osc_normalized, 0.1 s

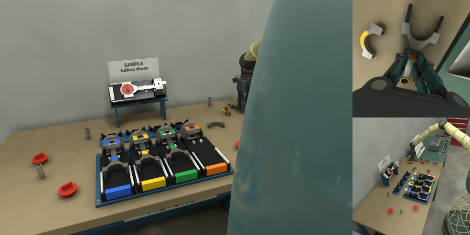R 788 -654 29, 1 0 -100, -26 -97 0, 19. Base. Camera 61 226 473, 77 -49 -41, -55 -83 -4

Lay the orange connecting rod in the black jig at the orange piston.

[-0.004, 0.008, 0.038, 0.001, 0.002, 0.013, 0.82, 0.000, 0.000, 0.000]
